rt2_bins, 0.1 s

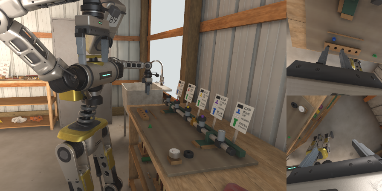R 256 -311 467, 0 0 -100, 0 -100 0, 110. L 149 551 176, 0 0 -100, 54 -84 0, 35. Base. Camera 598 -825 499, -32 92 -23, 94 34 2

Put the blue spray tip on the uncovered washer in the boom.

0 128 128 128 128 128 128 0 127 128 118 128 128 128 174 128 128 128
